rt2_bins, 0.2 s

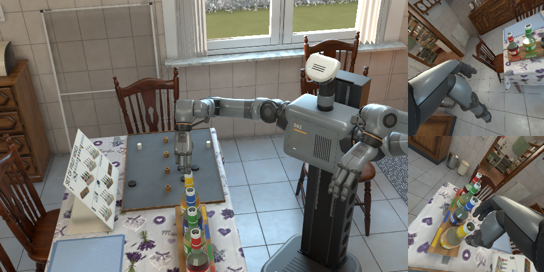R 530 -307 293, 1 1 -100, 82 57 1, 50, tips 16 12 123, 26 79 125, 6 80 125, -13 41 62. L 461 299 458, 1 -1 -100, -99 17 -1, 96, tips 17 13 122, 29 -106 123, 6 -107 125, -18 -107 121. Base. Camera 1533 724 1321, -62 -58 -53, -66 75 -4

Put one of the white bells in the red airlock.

0 109 107 135 128 129 121 110 128 128 128 128 128 128 128 128 128 128 128 129 128 128 128 128 128 128 0 128 128 128 128 128 128 128 128 128 128 128 128 128 128 128
